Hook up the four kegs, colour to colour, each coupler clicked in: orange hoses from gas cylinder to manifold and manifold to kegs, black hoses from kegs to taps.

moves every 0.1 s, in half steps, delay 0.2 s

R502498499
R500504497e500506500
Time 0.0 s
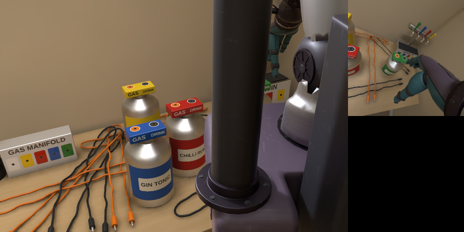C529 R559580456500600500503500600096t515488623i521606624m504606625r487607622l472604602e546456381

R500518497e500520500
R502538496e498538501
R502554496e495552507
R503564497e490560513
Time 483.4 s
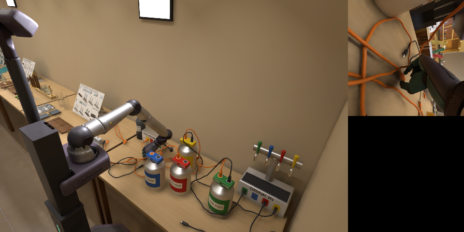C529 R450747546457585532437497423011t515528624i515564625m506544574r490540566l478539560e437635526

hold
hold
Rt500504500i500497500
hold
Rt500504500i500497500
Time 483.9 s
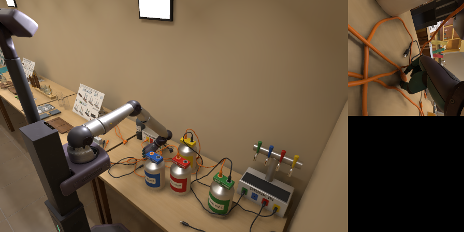C529 R450748546458585532437497423011t515528624i515565625m506544574r490540566l478539560e437636526

Rt499503500i500496500
Rt499503500
Rt500499500i500498500
Rt501510497i502490497m500500499r500500499l501500499
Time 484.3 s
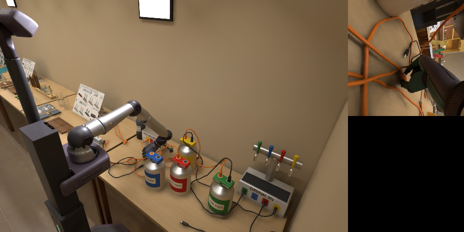C529 R450748546458585532437497423005t515532624i515562625m506544574r490540566l478539560e437636526

Rt503522493i504479492m500500497r500500497l501500497
Rt503530488i505472487
Rm500500497r500500497
Ri504472487m500500497r500500497l501500497
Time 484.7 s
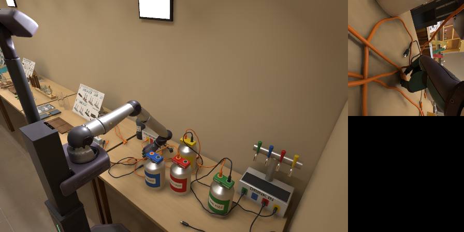C529 R450748546458585532437497423002t515534624i517559625m506544572r490540564l479539558e437636526

Rt504528488m500500497
Rm500500497r500500497
Rt504529487i505472486m500500497r500501497l500500498
hold
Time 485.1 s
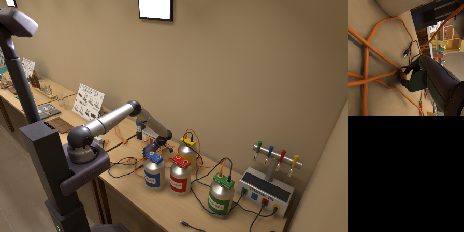C529 R450748546458585532437497423002t514535624i516559625m507544569r490540561l479539555e437636526

Rm500500497r500501497l500501498
R500498498
R502490498m500500497r500501498
R502480498m500501498l500501499
R504466497502504498500
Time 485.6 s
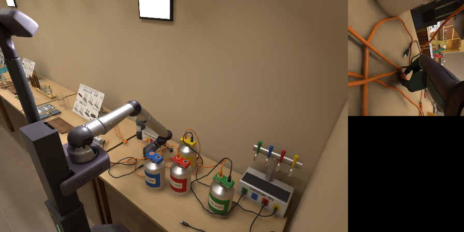C529 R450748546458585532437497423002t514535624i516559625m507544565r490541557l479540552e437636526

R504454497503512495500m500501499r499501499
R503438495506528489500
R503428493509544484500
R503422493510556480500
